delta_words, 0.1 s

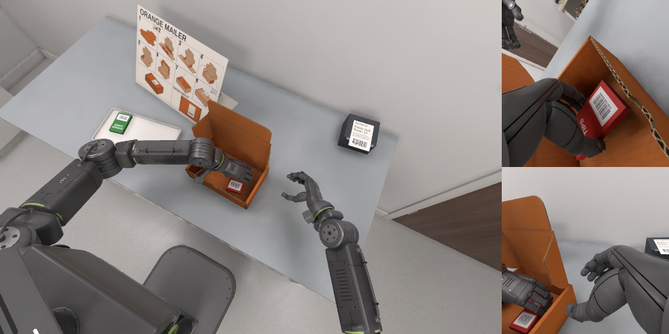R 126 680 227, -70 64 33, 36 -9 93, 44, tips 13 11 104, 18 67 106, 3 68 105, -10 68 102, -24 70 92. L -26 813 302, 9 98 19, -93 2 36, 53, tips 13 -7 105, 18 -73 106, 3 -73 105, -11 -70 102, -23 -70 92. Base. Camera 851, 2 92 39, 100 -2 0

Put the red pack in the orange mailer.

R right 0 tipaway 0 open 1t500500500i500500500m500500500r500500500l500500500 L left 34 up 82 near 3 open 3t500502500i500499500m500500500r500500500l500500500 B500500500
